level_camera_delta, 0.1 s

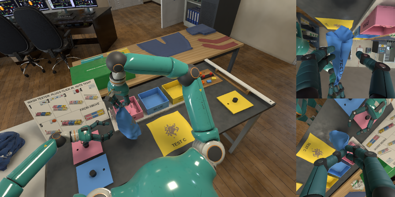R -174 496 459, -19 98 6, -92 -20 34, 0, tips 0 -7 144, 12 6 145, -12 7 146. L -272 664 446, 86 31 41, -43 0 90, 52, tips 0 35 145, 12 -34 147, -12 -34 147. Base. Camera 850, -6 71 70, 100 9 0

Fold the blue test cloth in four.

R500500502497512501500t500506497i500495498m500494498 L500502500500500500501t500501500i500500500m500500500
